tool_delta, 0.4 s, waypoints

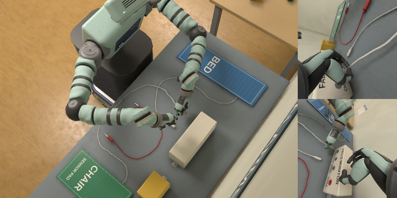R 7 1293 427, 8 98 -18, 91 0 42, 13, tips 14 21 91, 14 58 92, 5 36 63. L 85 1443 543, 28 93 -23, 64 -1 77, 0, tips 14 -30 90, 16 -44 92, 5 -38 53. Base. Camera 2280, -6 92 40, 100 6 0

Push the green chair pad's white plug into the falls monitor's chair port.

R500500500500500500501t500500499i500500500m500500499 L494501504500500500500t500495498i501505497m500500500 B500500500
